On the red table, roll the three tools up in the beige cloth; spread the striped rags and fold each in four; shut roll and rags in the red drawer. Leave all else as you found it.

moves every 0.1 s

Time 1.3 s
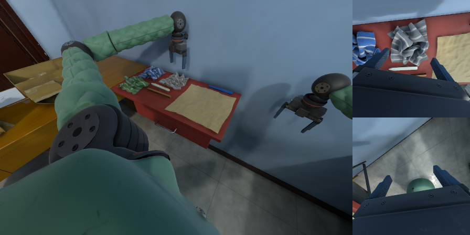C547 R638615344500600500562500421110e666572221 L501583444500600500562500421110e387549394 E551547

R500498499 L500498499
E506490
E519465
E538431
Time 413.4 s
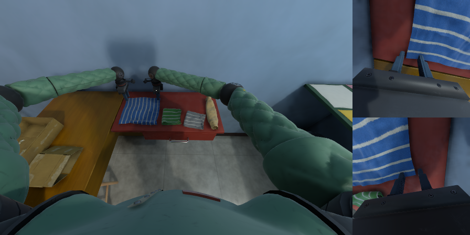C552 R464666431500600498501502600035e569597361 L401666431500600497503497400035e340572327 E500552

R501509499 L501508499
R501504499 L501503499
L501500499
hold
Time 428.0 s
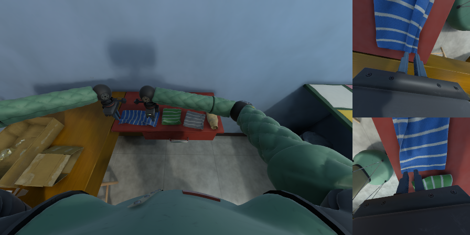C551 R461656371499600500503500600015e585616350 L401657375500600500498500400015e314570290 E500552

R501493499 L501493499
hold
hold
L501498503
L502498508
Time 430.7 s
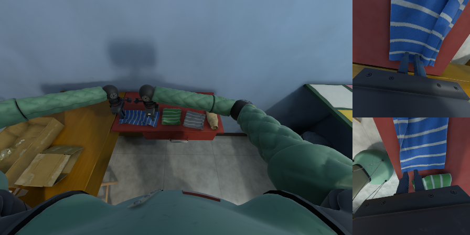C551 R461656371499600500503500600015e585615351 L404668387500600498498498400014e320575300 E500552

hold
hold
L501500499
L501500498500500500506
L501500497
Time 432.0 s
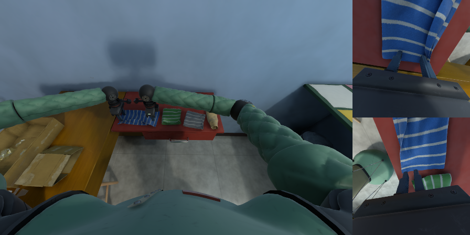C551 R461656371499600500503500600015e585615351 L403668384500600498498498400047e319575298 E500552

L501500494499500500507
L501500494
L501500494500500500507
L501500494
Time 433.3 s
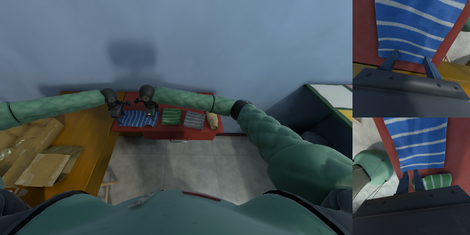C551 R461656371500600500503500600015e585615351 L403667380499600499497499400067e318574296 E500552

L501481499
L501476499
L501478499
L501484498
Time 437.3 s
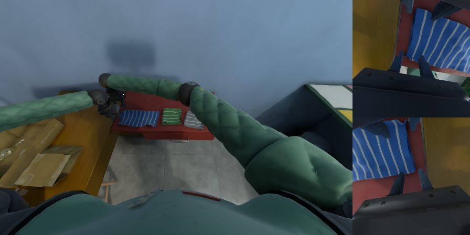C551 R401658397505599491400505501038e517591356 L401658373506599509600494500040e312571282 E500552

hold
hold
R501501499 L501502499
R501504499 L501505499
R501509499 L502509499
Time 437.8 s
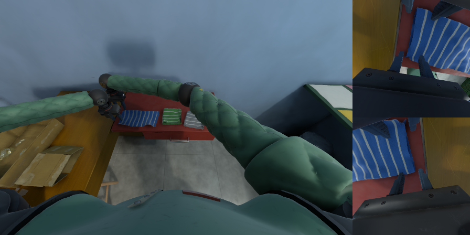C551 R401659397505599491400505501038e517592356 L401660373506599509600494500040e312571282 E500552

R501511499 L502511499
R502513498 L502513499
R502512498 L501512499
R502510498 L501509499
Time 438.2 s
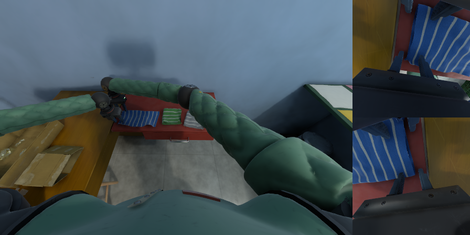C551 R401665397505599491400505501038e516595355 L402665373506599509600494500040e313574283 E500552

R501506498 L501506498
R501502498 L502502498
L501500499
hold
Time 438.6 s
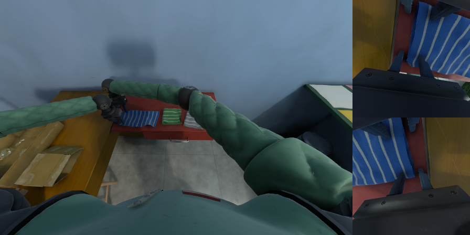C551 R401667397505599491400505501038e516596355 L402667373506599509600494500040e313574283 E500552

hold
R501499500
R501501499 L501500499
R501502499 L501502499
R501502499
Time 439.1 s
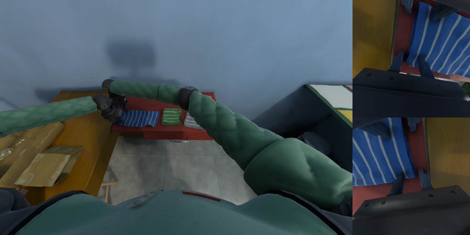C551 R401668397505599491400505501038e516596355 L402668373506599509600494500040e313575283 E500552

R502502499500500500491 L502502499500500500489
R504502499 L503501499
R506501499500500500489 L506501499500500500484
R507501499 L505501500500500501500
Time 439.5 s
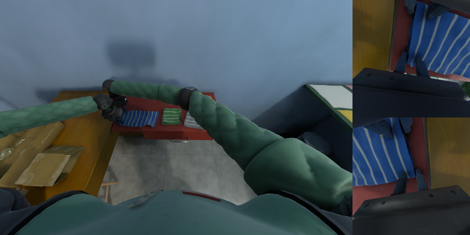C551 R402668397504600491400505501025e517597355 L403668373507599509600494500024e314575284 E500552

R507501499500500501494 L505501499500500502495
R506501499500500504500 L505500499500500505500
R505500499500500507496 L504500499500500508496
R505500499500500509500 L505500499500500510500
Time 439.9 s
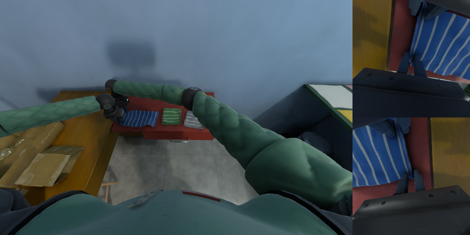C551 R404668397499600492400499501016e522598356 L404667374501600509600500499015e315576287 E500552

R504500499500500511497 L503500499500500512500
R503500499499500511500 L502501499500500512500
R502501499499500510500 L502501499500500510500
R503502499500500507500 L503502498500500507500
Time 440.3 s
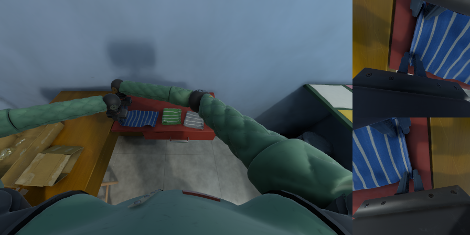C551 R404667397485598491401485501013e530603357 L404667374486599510599514499014e317578293 E500552

R504503499500500503494 L504503498500499503493
R504503499500500500494 L504503499500500501493
R502501499 L502502499499500500493
hold
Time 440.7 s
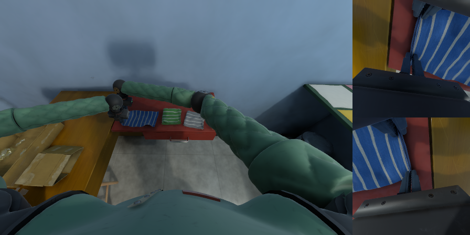C551 R405667397483598492401483501005e533604357 L405667374484598509599517499007e318579295 E500552

hold
hold
L501501498
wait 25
L500502499
hold
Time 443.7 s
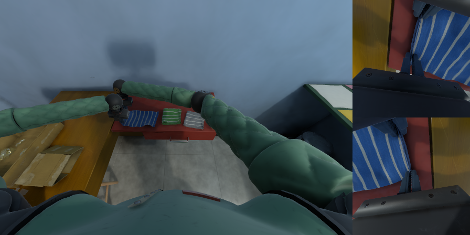C551 R405667397483598492402483501005e533604357 L405667374484598509599516500007e318579294 E500552

L501501499
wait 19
R502496499500500501500 L501497498500500501500
R503490499 L501492498
R504483499500500501495 L503485499501500502500
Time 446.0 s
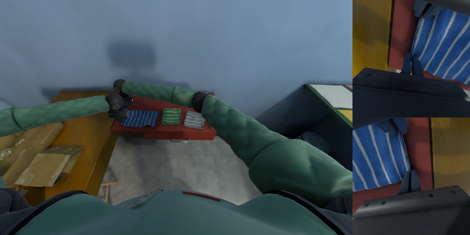C551 R406666397482598491402482501004e534604357 L406666373483598509598517499005e319579294 E500552

R504477499500501502500 L504479499501500503495
R506475498500501503500 L506477498500501503500
R508476499500500503500 L508478498500501503500
R510478499500500503500 L510479498500500504500
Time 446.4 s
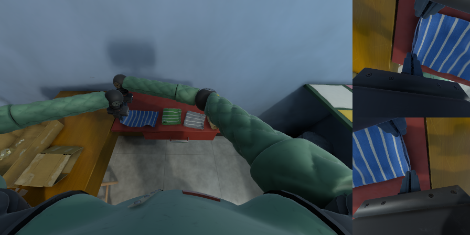C551 R408657397479597492402479501003e539602358 L408658373479597510598521499003e319577296 E500552

R511479499500501504500 L511481499500500504500
R514480499500501505500 L512482499499501505500
R515481499500501505500 L514483499500501505500
R517482499500501506500 L516483498500501506500
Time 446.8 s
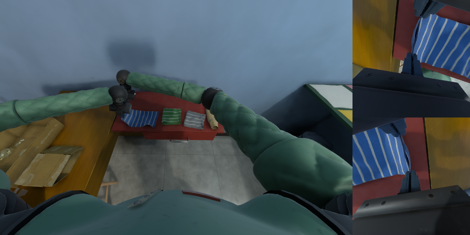C551 R413650396473596492404473503003e548601359 L412650373473596510596527498003e322577301 E500552

R517484498500501506500 L516485498500501506500e513500522
R519486498500501506500 L517487498500501506500
R518487499500501506500e522504499 L518488499500501506500
R520489499500501507500e524505498 L519491498500501507500
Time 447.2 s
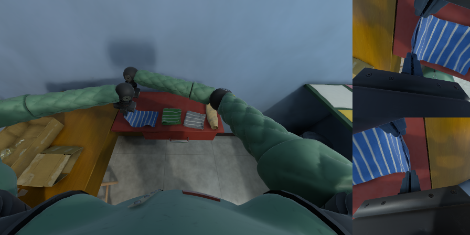C551 R419644396465593493407465504003e559603359 L419645372465593511593535497003e327577310 E500552

R521491499500501507500 L519492498500501507500
R522493498500501507500 L520493498500501507500
R521493498500501506500 L521494498500501506500e520498527
R522494499500501506500 L521495498500501506500e521489530
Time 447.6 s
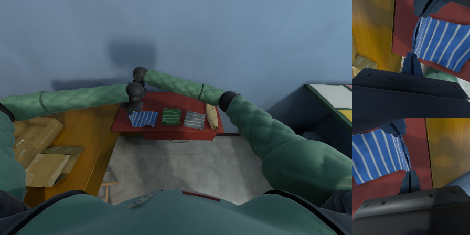C551 R428641395456589494410456505003e571606357 L426643372457589512590544495003e334578320 E500552

R522496499500502506500 L520496498500501506500e523484531
R521498499501502507500 L520498498500501507500e524484531
R521500499501501507500 L520500498500501507500e526484531
R522504499501501507500 L520503498500501507500e529486531
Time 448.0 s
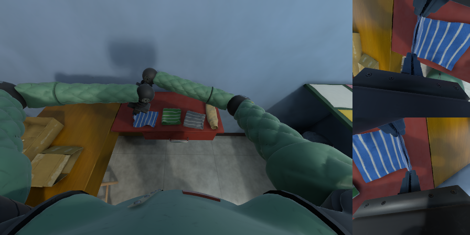C551 R436641395448585495415448507003e582611353 L434642371449585513585552494003e344571332 E500552

R521505499500501507500 L519505499500501507500e528486529
R520507498500501508500 L519506498500502507500e531486529
R519507499501501508500 L518506498500502507500e534484529
R519509498501501507500 L518508498501501506500e533485527
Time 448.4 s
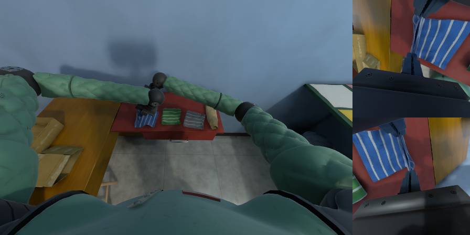C551 R444644395439579497421439507003e593617347 L441645371441579515579561492003e356564344 E500552

R519509499501502506500 L518509499501500506500e534486526
R518512499500501505500 L517511498500501505500e534486524
R516513499500501504500 L516512498500501505500e535486523
R515515499501501504500 L514513498500501504500e534489520
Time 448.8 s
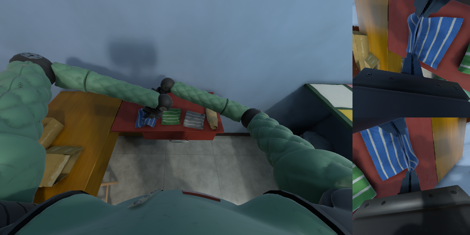C551 R451649394433575498426434508003e600622341 L448651371435574516574567492003e370557354 E500552

R514515498501501504500 L513514498500501504500e529499516
R514516498500501504500 L513515499500501503500e526506513
R513516499500501503500 L513515499500500503500e527504513
R512518499500501503500 L512516498501500503500e530499514
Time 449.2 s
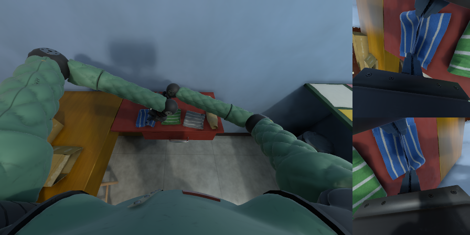C551 R457656394430571499429430509003e606627335 L453657371431571517570570492003e381557360 E500552

R512516500501501502500 L511515499501501502500e525501511
R510515499501501502500 L508513498500501501500e519507507
R506509499 L505509499
R502505499 L502505499500500501500
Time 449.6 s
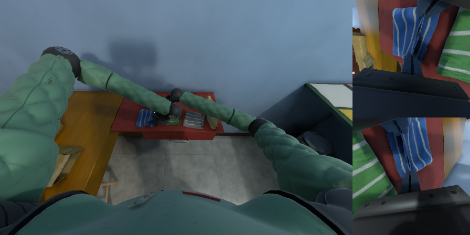C551 R460663394428569501431428509003e609630330 L456663371430569518569572491003e388557363 E500552

hold
R500499499
hold
R500498499500500500513 L501498498500500500513
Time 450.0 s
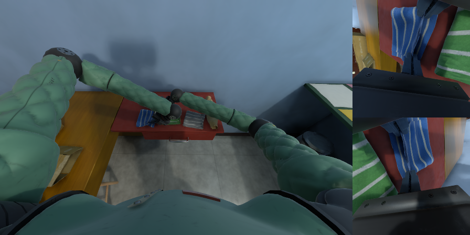C551 R461663394428569501431428509003e609630330 L456663371430569518568572491003e389558363 E500552

R501497499 L502497498
R503496499 L503496499
hold
hold
